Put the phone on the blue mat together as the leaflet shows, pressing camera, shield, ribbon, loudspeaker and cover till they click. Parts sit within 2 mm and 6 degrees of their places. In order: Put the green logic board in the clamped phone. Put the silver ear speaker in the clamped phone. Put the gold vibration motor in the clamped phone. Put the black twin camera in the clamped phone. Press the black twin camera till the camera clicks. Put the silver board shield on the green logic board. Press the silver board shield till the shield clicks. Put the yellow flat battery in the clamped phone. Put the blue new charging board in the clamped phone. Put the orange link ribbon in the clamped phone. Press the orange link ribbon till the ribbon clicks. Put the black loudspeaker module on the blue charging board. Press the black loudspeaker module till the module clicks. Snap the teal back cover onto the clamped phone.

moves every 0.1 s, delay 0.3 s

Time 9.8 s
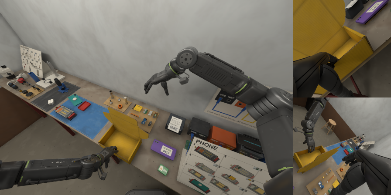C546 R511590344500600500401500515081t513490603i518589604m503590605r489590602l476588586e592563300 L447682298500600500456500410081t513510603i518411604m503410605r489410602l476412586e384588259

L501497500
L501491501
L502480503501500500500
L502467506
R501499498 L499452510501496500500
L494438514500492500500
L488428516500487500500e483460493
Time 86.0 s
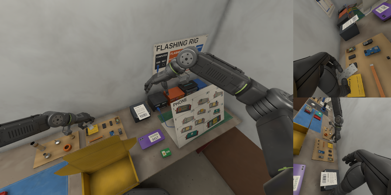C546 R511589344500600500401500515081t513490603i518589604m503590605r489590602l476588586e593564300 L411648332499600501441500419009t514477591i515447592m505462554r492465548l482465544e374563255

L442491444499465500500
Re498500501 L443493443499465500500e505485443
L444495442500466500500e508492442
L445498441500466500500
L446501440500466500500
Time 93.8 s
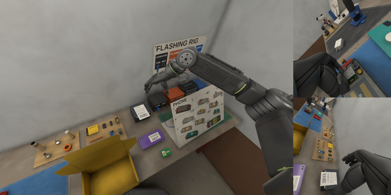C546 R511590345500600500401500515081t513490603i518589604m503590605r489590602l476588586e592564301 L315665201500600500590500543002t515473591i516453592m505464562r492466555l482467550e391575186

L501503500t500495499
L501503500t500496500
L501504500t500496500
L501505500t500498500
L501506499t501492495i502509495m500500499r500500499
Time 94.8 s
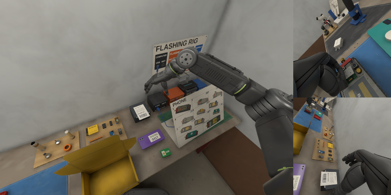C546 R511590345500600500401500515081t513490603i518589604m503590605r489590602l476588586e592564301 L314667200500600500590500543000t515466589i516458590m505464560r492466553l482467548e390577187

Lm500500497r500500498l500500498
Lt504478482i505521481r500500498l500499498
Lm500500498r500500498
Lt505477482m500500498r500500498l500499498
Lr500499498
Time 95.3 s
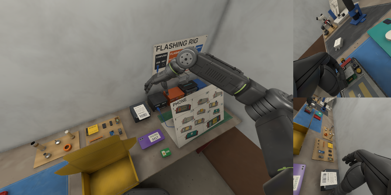C546 R511590345500600500401500515081t513490603i518589604m503590605r489590602l476588586e592564301 L315666200500600500590500543000t515466590i516458591m505463556r492466551l482467546e391577187

L501499500m500499498
L501495500t505477481l500499499
L501489500m500499499r499499499
L501484500t504479483i505519483
L502485499t504479484
Lm500500501r500499500
L501496499t504479483
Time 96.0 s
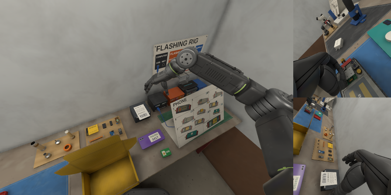C546 R511590345500600500401500515081t513490603i518589604m503590605r489590602l476588586e592564301 L315665201500600500590500543000t515465590i516458591m505462553r492465547l482465543e392576186

hold
Lt503481486i504517485m500500499r500499499l500500499
Lt503485489i504513489m500500498r500499498
Lt502490492i503509492l500499498
Lt501494495i502506495m500499498r500499498
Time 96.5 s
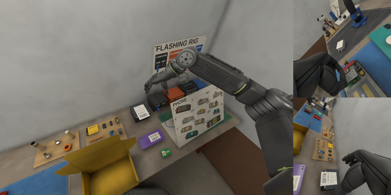C546 R511590345500600500401500515081t513490603i518589604m503590605r489590602l476588586e592564301 L315662201500600500590500543000t515465590i516458591m505462553r492464547l482465543e392573185

L501498499t500499498i501501499m500499498
L501495499t500500499i501499500m500500501r500500501l500501501
L501490499t500500499m500501503r500501503l501502503
L501482499m500501505r500501504l501502504
L501478499t500498499i500502499m500501504r500501504
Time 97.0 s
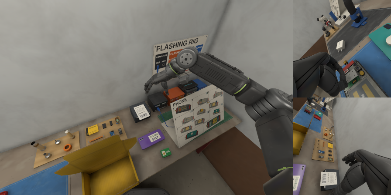C546 R511590345500600500401500515081t513490603i518589604m503590605r489590602l476588586e592564301 L315661201500600500590500543000t514467590i516458591m505461550r492463545l481464541e392573184

L501483500t502488493i502511492m500501503r500501503l500501502
Lt504480486i504518485m500500501r500501501l500500501
Lt504481485i504517484m500500498r500500498l500499498
L500499499t504485489i504514488
Lt503491494i503509494m500500498
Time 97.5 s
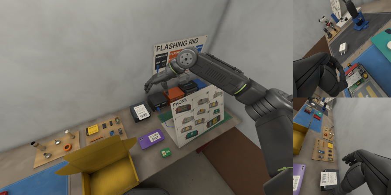C546 R511590345500600500401500515081t513490603i518589604m503590605r489590602l476588586e592564301 L315655201500600500590500543000t514466589i517457590m505463556r492465550l482466545e392568182

Lt502495496i502505496m500500498r500500499l500500499
Lt501497499i501501501m500500499r500500499
Lt501505507i499489511m499503511
Lt499525516i499469517m498491537r500500502l500500501
Lt498542513i503460512m499466549r500501503l500500503
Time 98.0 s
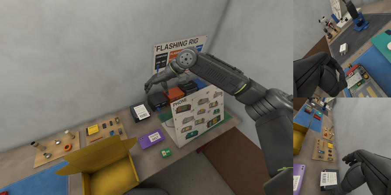C546 R511590345500600500401500515081t513490603i518589604m503590605r489590602l476588586e592564301 L315655201500600500590500543000t514466588i516458590m506463553r492465548l482465543e392568182

Lt498540505i504463501m500446538r500501507l501502505
Lt500523499i504480496l500501503
Lt500509498m501477501
Lt500502500i501498499m501492499r500500502l500500501
hold
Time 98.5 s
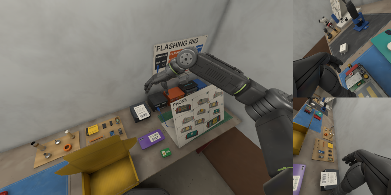C546 R511590345500600500401500515081t513490603i518589604m503590605r489590602l476588586e592564301 L315655201500600500590500543075t512507604i519413605m504425606r492466552l482466547e392568182

Li500501501l501501503
hold
hold
L501493499t500499501i500504502m500501500
L502486501500501500500t500493501i500510501m500506499
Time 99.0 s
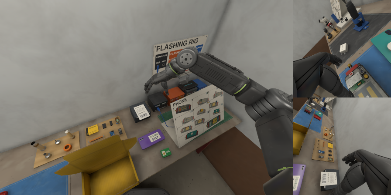C546 R511590345500600500401500515081t513490603i518589604m503590605r489590602l476588586e592564301 L315655201500600500590500543081t512511603i520410604m505411605r492466555l482467550e392568182

L507474508500506500500t500489502m500511500
L514466518500512500500t500487503i500505501m500505500r500500499l500500499e502466491
L524466534500521500500t500501500i500501500m500502500r499500500l500499500e499451494
Re500502500 L533472548501529500500t500502500i500502500m500503500e497450499
L540480557501535500500t500502499m500503500l500500501e495456505
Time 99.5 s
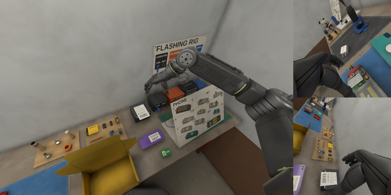C546 R511590345500600500401500515081t513490603i518589604m503590605r489590602l476588586e593564301 L317648203500600500593500538069t513502605i520420605m505419605r492466555l482467550e393562180

L543484560501537499500e497465505
L543485561501538499500t500499499
L543486561501538499500t500498500i500501500m500502500
L543485561501538499500t501480501i500510500m500511499r501500498l500500498
L544485562501538499500t500498500i501500500m500499500r501500500l501500500
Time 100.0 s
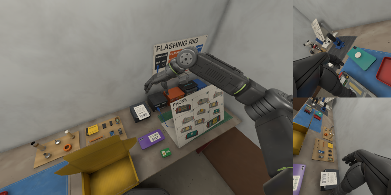C546 R511590345500600500401500515081t513490603i518589604m503590605r489590602l476588586e592565301 L329639223499600500600501498068t513502605i520422606m505421605r491466555l482467550e392547180

L544484563501538499500i500497500m500497500
L544484563501538500500r500500501l500500501
L544483563500537500500
L544483563500537500500
L545483563501536499500
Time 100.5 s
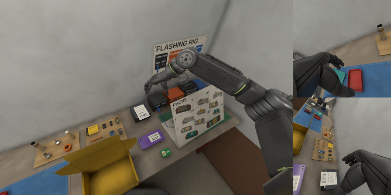C546 R511590345500600500401500515081t513490603i518589604m503590605r489590602l476588586e592565301 L347633249500600500584500446062t513497605i520423606m505423605r492466555l483467550e390540184

L545485563501535499500
L546488563501530499500
L547494564501525499500
L547503563501517499500
L546512561
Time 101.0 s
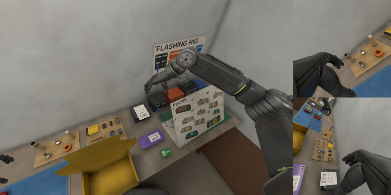C546 R511590344500600500401500515081t513490603i518589604m503590605r489590602l476588586e592565300 L364626275500600499547500412065t513499605i520422606m505422605r492466555l482467550e382533198

L545519560501501500500
L544522559501496500500
L545525559501494501500
L545526559500493501500
L545526559501493501500
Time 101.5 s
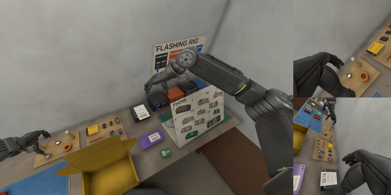C546 R511590344500600500401500515081t513490603i518589604m503590605r489590602l476588586e592564300 L383630302501600499530499405065t513499605i520422606m505422605r492466555l482467550e373542217

L544528557501493500500
L541534553501493500500
L536542547501494500500
L525548532501495501500
L514550516
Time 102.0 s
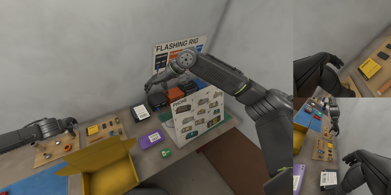C546 R511590344500600500401500515081t513490603i518589604m503590605r489590602l476588586e592564300 L401642326501600500539499408065t513499605i520422606m505422605r492466555l482467550e372562245

L505537504
hold
hold
hold
hold
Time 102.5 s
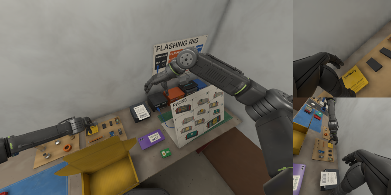C546 R511590344500600500401500515081t513490603i518589604m503590605r489590602l476588586e592564300 L410660337500600500544500410065t513499605i520422606m505422605r492466555l482467550e381578263

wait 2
L499510499e503502505
L499520499
L499522499
L500517499499500500500
L500509499
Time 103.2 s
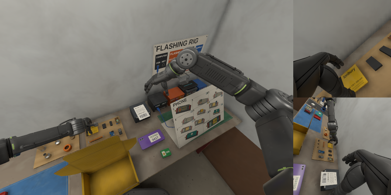C546 R511590344500600500401500515081t513490603i518589604m503590605r489590602l476588586e592564300 L409662337500600500544500410065t513499605i520422606m505422605r492466555l482467550e381579264

hold
hold
hold
Lt500498500i500501500m500503500
Lt500496500i500504500m500505500
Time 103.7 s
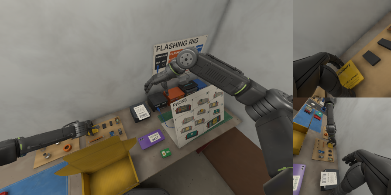C546 R511590344500600500401500515081t513490603i518589604m503590605r489590602l476588586e592564300 L409668337500600499544499410065t513499605i520422606m505422605r492466555l482467550e383581265

Lt500496500m500505500
Lt500496500i500504500m500505500
Lt500496500i500504500m500505500
Lt500501500i500504500m500500501
Li500504500m500499500
Lt500496500i500499500m500502500
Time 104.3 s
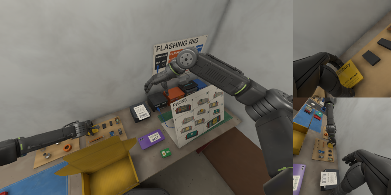C546 R511590344500600500401500515081t513490603i518589604m503590605r489590602l476588586e592564300 L409668337500600499544499410057t513496605i520426606m505427605r492466555l482467550e383581265

Lt500489500i500501500m500505499r500500498l500500498
Lt501486500i500503500m500506499l501500498
Lt500489500r500500497
Li500505500m500507499l501499498
Lr500500498l501500498
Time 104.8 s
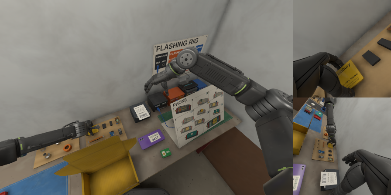C546 R511590344500600500401500515081t513490603i518589604m503590605r489590602l476588586e592564300 L409668337500600499544499410055t513495605i520427606m505428605r492466555l482467550e383581265

Lr500500498l500500498
Lr500500498l500500498
hold
Lr500500498l500500498
L500496499
L500490499
L500478496t501489500r499499498l500499499
L499463492
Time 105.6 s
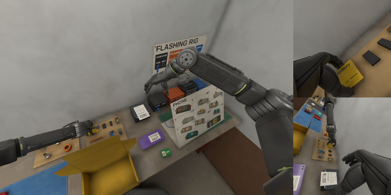C546 R511590344500600500401500515081t513490603i518589604m503590605r489590602l476588586e592564300 L409668337500600499544499410054t513494605i520428606m505428605r492466550l482467545e383581265

L494453480
L489450463500499500500
L483453448
L479458439500498500500
L472467436
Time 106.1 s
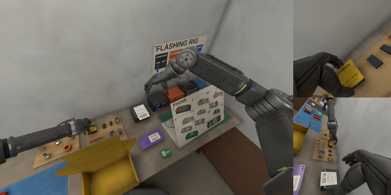C546 R511590344500600500401500515081t513490603i518589604m503590605r489590602l476588586e592564300 L408658335500600500544500410054t513494605i520428606m505428605r491465548l482466544e379576261

L465475436500499500500
L457485438
L450493441e501459445
L445499444e505462450
L443502446
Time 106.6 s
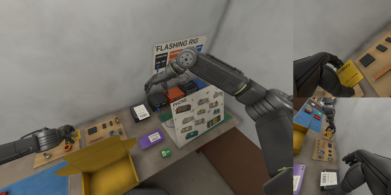C546 R511590344500600500401500515081t513490603i518589604m503590605r489590602l476588586e592564300 L398642312500600501546501411054t513494605i520428606m505428605r491465548l482466543e370558239

L442503446500501500500
L443504447
L444504446
L446505444499501501500
L450505440
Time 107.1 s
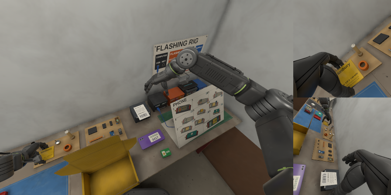C546 R511590344500600500401500515081t513490603i518589604m503590605r489590602l476588586e592564300 L376641289500600501545501411054t513494605i520428606m505428605r491465548l482466543e372542218

L455507436
L461508433499500500500
L466510430
L468510429
L469511429499500500500
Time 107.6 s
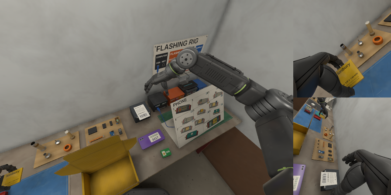C546 R511590344500600500401500515081t513490603i518589604m503590605r489590602l476588586e592564300 L352644263500600500544501410054t513494605i520428606m505428605r491465548l482466543e380542198

L469511429
L469511429t499489499i499505500m500506499r500499499l500499499
L469513430499500500500
L470517432
L476525444
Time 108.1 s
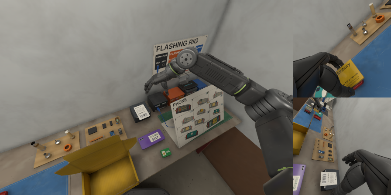C546 R511590345500600500401500515081t513490603i518589604m503590605r489590602l476588586e592565301 L339648236500600500544500410054t513494605i520428606m505428605r491465548l482466543e387549186

L485533464
L494531484
L498520496
hold
hold
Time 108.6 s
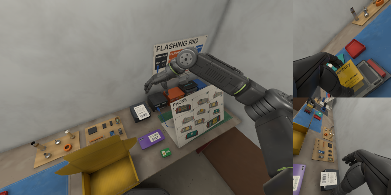C546 R511590345500600500401500515081t513490603i518589604m503590605r489590602l476588586e592565301 L327659210501600500543499410054t512494604i519428606m505428605r491465547l482465543e390568185

hold
hold
Lt501489500r500499500
L501500499500501498500e499505502
L501501499500500496500e499509503
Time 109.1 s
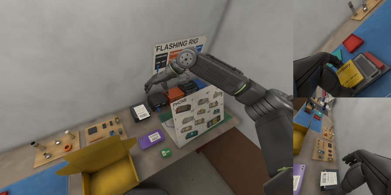C546 R511590345500600500401500515081t513490603i518589604m503590605r489590602l476588586e592565301 L327662210500600499544499410054t512494604i519428606m506428605r491465547l482465543e390570185

L501502499500500496500
hold
L501501499
L501501499
L501502499
hold
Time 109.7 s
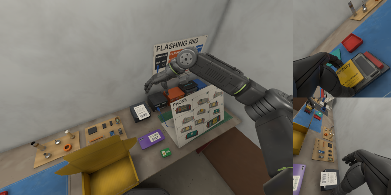C546 R511590345500600500401500515081t513490603i518589604m503590605r489590602l476588586e592564301 L327663210504600499543497410054t513494605i519428606m505428605r491464547l482465543e390572186

hold
hold
L500500500
L500498500500501500500
hold
hold
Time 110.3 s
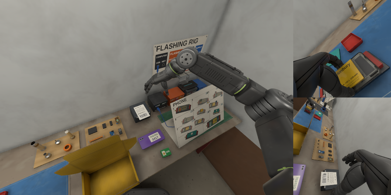C546 R511590345500600500401500515081t513490603i518589604m503590605r489590602l476588586e592564301 L327664210504600499543497410054t513495605i519429606m506429605r491464547l482465543e390573186

hold
L501499500
L501500500
L501501500
L501502500
L501503500
L501499499
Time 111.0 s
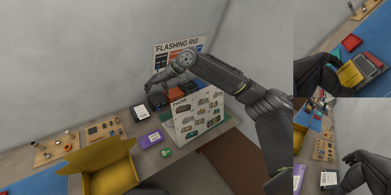C546 R511590345500600500401500515081t513490603i518589604m503590605r489590602l476588586e592564301 L327664210504600499543497410054t513495605i519429606m506429605r491464547l482465543e390573187

hold
hold
hold
L501499500
hold
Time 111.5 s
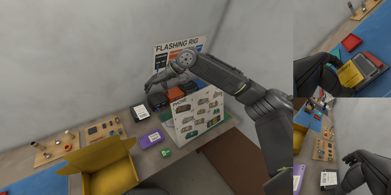C546 R511590345500600500401500515081t513490603i518589604m503590605r489590602l476588586e592564301 L327664210504600499542497410054t513495605i519429606m506429605r491464547l482465543e390573187

hold
L501498500500500499500
L501497501500499499500
hold
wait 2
L500500499
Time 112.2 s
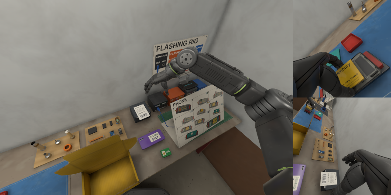C546 R511590345500600500401500515081t513490603i518589604m503590605r489590602l476588586e592564301 L327664210505600499543497410054t513495605i519429606m506429605r491464547l482465543e389573187

Le501505500
L501501499
L501502499
hold
L501499499
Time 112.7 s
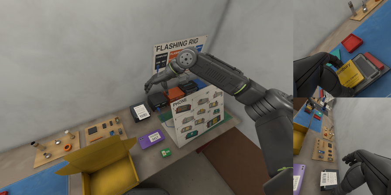C546 R511590345500600500401500515081t513490603i518589604m503590605r489590602l476588586e592564301 L327664210506600499543496410054t513495605i519428606m506429605r491464547l482465543e390573187

Lt501489500i500504500
hold
Lm499505500
hold
hold
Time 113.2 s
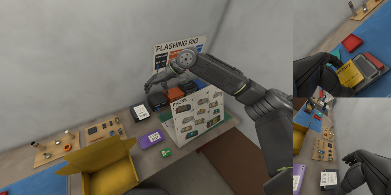C546 R511590345500600500401500515081t513490603i518589604m503590605r489590602l476588586e592564301 L327664210505600499543497410054t513495605i519428606m506429605r491464547l482465543e390573187

hold
L500498499500500499500
L500496498500501498500
hold
hold
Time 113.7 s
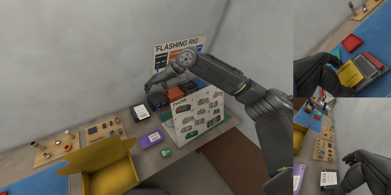C546 R511590345500600500401500515081t513490603i518589604m503590605r489590602l476588586e592564301 L327663210505600499543496410054t513495605i520428606m505429605r491464547l482465543e390573187

Le502504499
L501500499
L501501499
L501502499
L501502499
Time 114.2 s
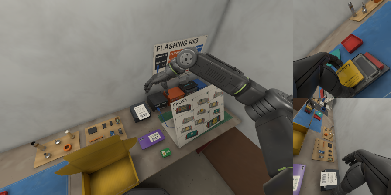C546 R511590345500600500401500515081t513490603i518589604m503590605r489590602l476588586e592564301 L327663210507600499542496410054t513494605i520428606m505428605r491464547l482465543e390574187

L501502499t499489499
L501499499
hold
hold
hold
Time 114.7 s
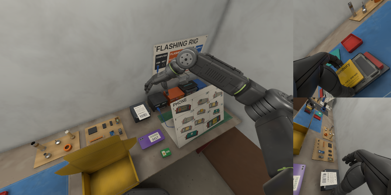C546 R511590345500600500401500515081t513490603i518589604m503590605r489590602l476588586e592565301 L327664210507600499542496410054t513494605i520428606m505428605r491464547l482465543e390575187

hold
hold
L502500500500500502500
L503500500499499504500
hold
hold
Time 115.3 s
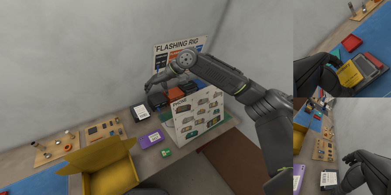C546 R511590345500600500401500515081t513490603i518589604m503590605r489590602l476588586e592565301 L327664210507600499542496410054t512494604i520428605m505428605r491464547l482465543e390575187

hold
hold
hold
Lt500495500i500502500m500503500
Lt500499500i500499500m500501500
